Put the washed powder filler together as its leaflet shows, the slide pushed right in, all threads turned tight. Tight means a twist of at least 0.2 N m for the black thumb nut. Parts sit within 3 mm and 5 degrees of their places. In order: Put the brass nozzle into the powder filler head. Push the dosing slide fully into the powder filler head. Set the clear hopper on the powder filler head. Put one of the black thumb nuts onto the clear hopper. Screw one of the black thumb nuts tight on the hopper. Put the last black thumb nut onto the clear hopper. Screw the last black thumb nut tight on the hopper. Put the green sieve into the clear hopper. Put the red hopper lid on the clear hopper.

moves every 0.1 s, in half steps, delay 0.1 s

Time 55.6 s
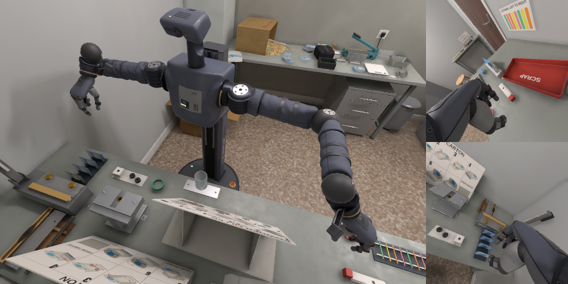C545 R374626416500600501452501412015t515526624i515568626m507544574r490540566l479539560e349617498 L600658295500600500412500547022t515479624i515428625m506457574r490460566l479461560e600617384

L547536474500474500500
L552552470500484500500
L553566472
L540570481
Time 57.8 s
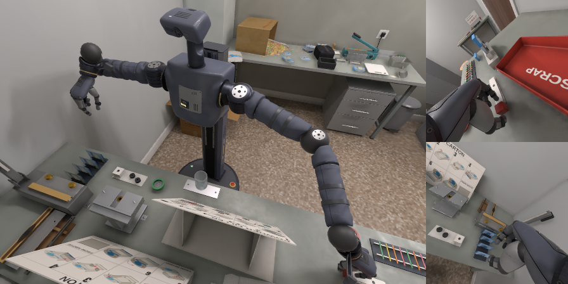C545 R374626416500600501452501412015t515526624i515568626m507544574r490540566l479539560e349617498 L616697286500600500405500532022t515479624i515428625m506457574r490460566l479461560e591626372

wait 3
L500500500t500496500i500503500
L500502500t500495500i500504500
Li500504500
L500502500t500496500i500504500
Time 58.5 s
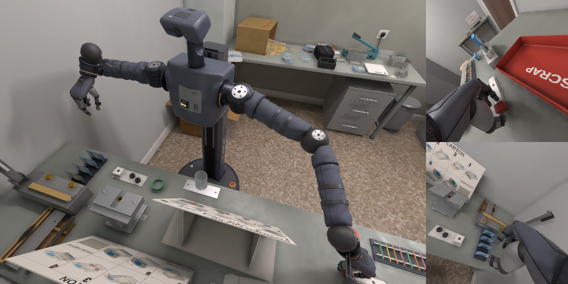C545 R374626416500600501452501412015t515526624i515568626m507544574r490540566l479539560e349617498 L616698286500600500405500532018t515476624i515430625m506457574r490460566l479461560e591626372

Li500504500
L500500500t500497500i500504500
Lt500497500i500504500
Lt500497500i500504500
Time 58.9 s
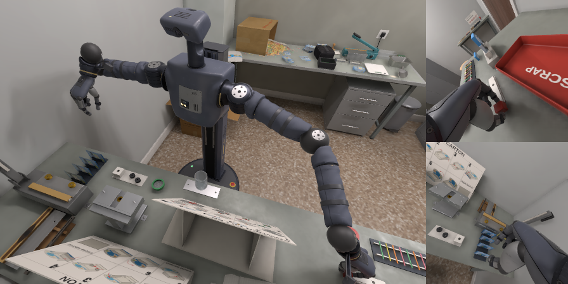C545 R374626416500600501452501412015t515526624i515568626m507544574r490540566l479539560e349617498 L616698286500600500405500532012t515472624i515434625m506457574r490460566l479461560e591627372

Lt500497500i500502500
Li500503499
Lt501493498i501508498m500500498r500500498l500500498
Lt501489496i502512496m500500497r500500497
Lt501489496i502512496m500500497l501500497
Lt501488497i502513497m500500497r500500497
L500492500i501512497m500500497r500500497l501499498
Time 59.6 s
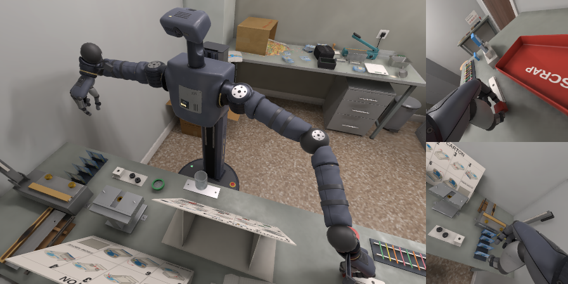C545 R374626416500600501452501412015t515526624i515568626m507544574r490540566l479539560e349617498 L616698286500600500405500532008t515470624i516438625m506456572r490460564l479461557e591627372

L500462500m500500497r500500497l500500498
L500428500
L501404502i502512496m500500497r500500497l500500498
L500394503
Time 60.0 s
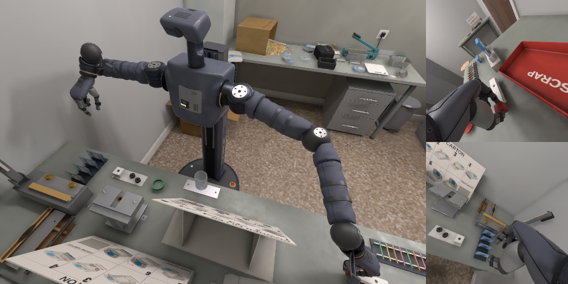C545 R374626416500600501452501412015t515526624i515568626m507544574r490540566l479539560e349617498 L616690286501600500405501532008t515470624i515438626m507456568r491460560l479460555e592624374

L498392501m500500497r500499497l500499498
L498392501
L500394500500498500500m500499498l500499498
L500394500m500499498r499499499
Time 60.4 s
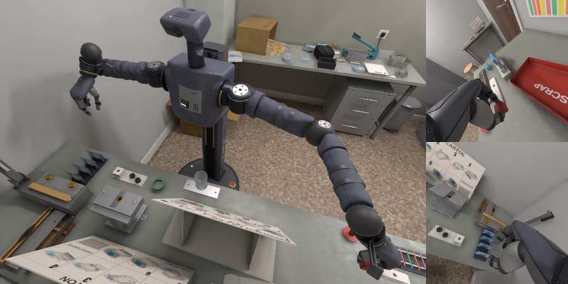C545 R374626416500600501452501412015t515526624i515568626m507544574r490540566l479539560e349617498 L616666286500600500405500532008t515470624i515438625m507456565r491459557l479459552e594620376

L494394502500500500500
L486396505
L473400507r500498499l500499500e483478483
L457406511500502500500e485476486
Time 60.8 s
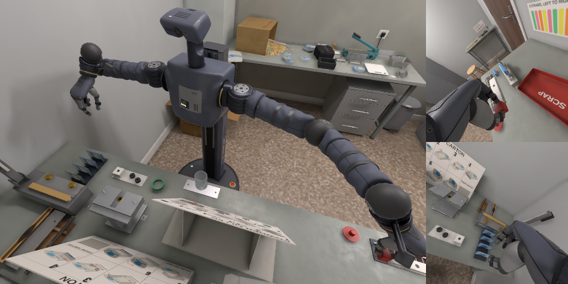C545 R374626416500600501452501412015t515526624i515568626m507544574r490540566l479539560e349617498 L615642287500600500405500531008t515470624i515438625m507455563r490458556l478459551e592617373

L438420517500510500500
L423436523499520498500
L410454525499526498500
L402472528502526499500
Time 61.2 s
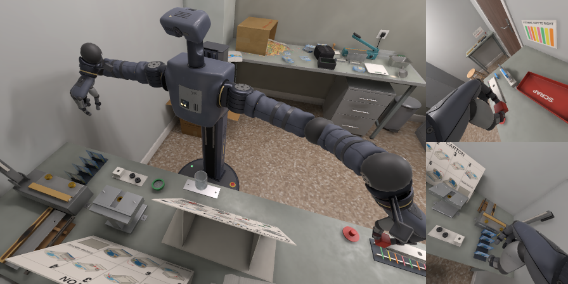C545 R374626416500600501452501412015t515526624i515568626m507544574r490540566l479539560e349616498 L601624290500600499408501539008t515470624i515438625m507455563r490457556l478458551e590614371

L398488529503526500500
L398498529501524502500
L398500529500524500500
L396502530500524500500
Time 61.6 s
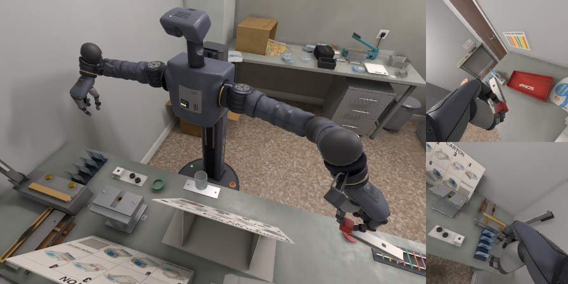C545 R374626416500600501452501412015t515526624i515568626m507544574r490540566l479539560e349616498 L580620297501600499417502556008t515470624i515438625m507455563r490457556l478458551e591614372

L395502528501522502500e497468502
L396502530501522502500e494464499
L394502531501524502500e486468490
L396504533501522502500e482474486
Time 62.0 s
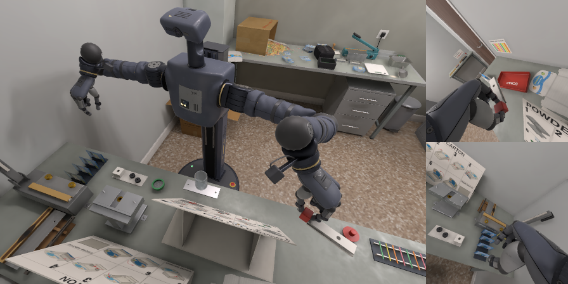C545 R374626416500600501452501412015t515526624i515568626m507544574r490540566l479539560e349617498 L557620304501600498428502569008t515470624i515438625m507455563r490457556l478458551e590609372

L398502533501522502500e476476480
L401502536501522502500e471478476
L400500539501522502500e468476476
L400500542500522500500e465472476
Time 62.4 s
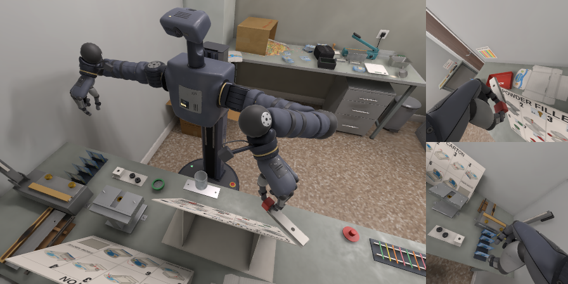C545 R374626416500600501452501412015t515526624i515568626m507544574r490540566l479539560e349617498 L534621311501600498441502581008t515470624i515438625m507455563r490457556l478458551e585603368

L402500545500522500500e463462480
L404500549501524502500e465450488
L407498552501524502500e462440495
L416498550500522500500e460438499
